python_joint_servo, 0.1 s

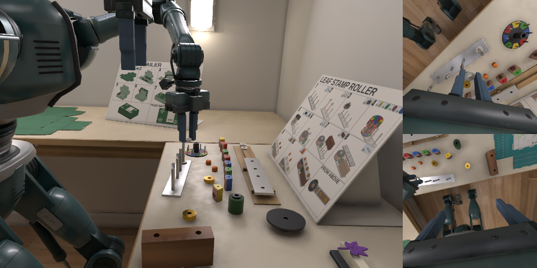R joints 125 46 -91 122 -57 97 -102, 317 -153 305, 0 0 -100, 0 -100 0, 110. L joints 115 20 -124 107 -73 61 21, 411 68 102, 1 0 -100, 82 57 1, 21. Torso joints 339. Base. Camera 410 -676 328, 5 96 -28, 100 -4 3
right.servo_j([2.176, 0.807, -1.588, 2.130, -0.990, 1.699, -1.783])
right.gripper.move(0.110)
left.servo_j([2.012, 0.352, -2.164, 1.874, -1.270, 1.060, 0.359])
left.gripper.move(0.021)
torso.move(0.339)
base.move(0.000, 0.000, 0.000)

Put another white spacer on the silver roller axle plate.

left.servo_j([2.005, 0.324, -2.170, 1.909, -1.289, 1.030, 0.471])
left.gripper.move(0.019)
